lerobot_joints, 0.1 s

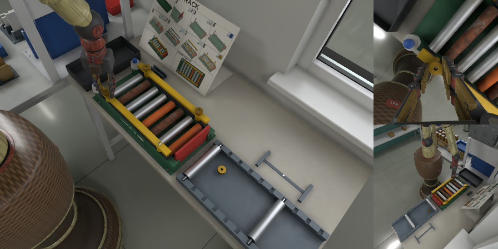R joints 6 4 41 109 1 26 141, 449 -44 914, -1 0 -100, 54 -84 -1, 27. Torso joints 263. Camera 58 -618 1694, 48 27 -84, 57 -82 6
{"j1.pos": 6.2, "j2.pos": 3.5, "j3.pos": 41.4, "j4.pos": 109.1, "j5.pos": 0.5, "j6.pos": 26.5, "j7.pos": 140.6, "grip.pos": 21, "t1.pos": 262.7}

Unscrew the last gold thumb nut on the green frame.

{"j1.pos": 6.3, "j2.pos": 3.4, "j3.pos": 41.5, "j4.pos": 109.1, "j5.pos": 0.7, "j6.pos": 26.4, "j7.pos": 110.4, "grip.pos": 17, "t1.pos": 262.8}
